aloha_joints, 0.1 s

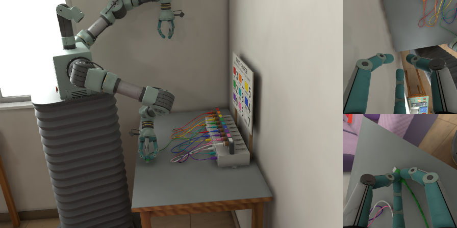R joints 68 28 -120 111 121 -129 74, 278 -281 38, -28 -65 -71, 28 65 -71, 7, tips 0 -8 141, 13 2 143, -13 2 144. L joints 129 11 -132 43 -84 122 -110, 600 177 527, 0 0 -100, 0 -100 0, 30, tips 0 23 147, 20 -11 147, -20 -11 147. Torso joints 444. Camera -118 -1737 902, 32 86 -39, 93 -37 -7
[2.252, 0.183, -2.298, 0.759, -1.466, 2.135, -1.921, 0.21, 0.000, 0.023, 0.147, 0.020, -0.011, 0.147, -0.020, -0.011, 0.147, 1.189, 0.494, -2.094, 1.935, 2.113, -2.249, 1.283, 0.05, 0.000, -0.008, 0.141, 0.013, 0.002, 0.143, -0.013, 0.002, 0.144, 0.444]

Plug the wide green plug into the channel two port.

[2.253, 0.184, -2.298, 0.761, -1.466, 2.134, -1.920, 0.21, 0.000, 0.023, 0.147, 0.020, -0.012, 0.147, -0.020, -0.012, 0.147, 1.205, 0.363, -2.050, 1.894, 2.157, -2.239, 1.302, 0.00, 0.000, -0.009, 0.141, 0.002, 0.002, 0.138, -0.001, 0.001, 0.139, 0.444]
